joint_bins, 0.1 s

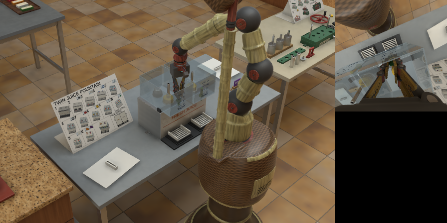R joints -11 -21 33 119 0 48 30, 374 66 300, 0 0 -100, 32 95 0, 12. Torso joints 192. Base. Camera -985 1368 1616, 59 -53 -61, -66 -75 1

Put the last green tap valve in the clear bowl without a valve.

128 128 129 128 128 127 128 13 128 128 128 128
